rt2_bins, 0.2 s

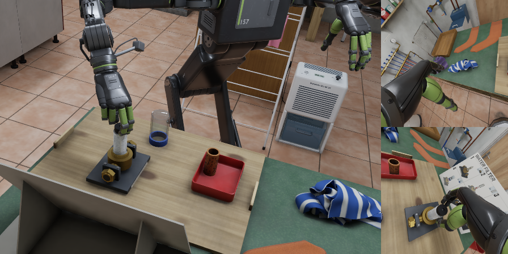R 394 -581 169, 2 2 -100, 100 7 2, 42, tips 15 18 124, 24 75 125, 7 75 125, -10 40 66, -21 39 60. L 505 -12 364, 0 0 -100, -100 0 0, 96, tips 15 12 123, 21 -106 124, 4 -106 125, -13 -107 122, -28 -104 102. Base. Camera 1204 -847 777, -71 41 -57, 42 90 12

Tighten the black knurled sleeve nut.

0 128 128 127 125 127 193 143 128 128 128 128 128 128 128 128 128 128 128 128 128 128 128 128 128 128 128 128 128 0 128 128 128 128 128 128 128 128 128 128 128 128 128 128 128 128 128 128
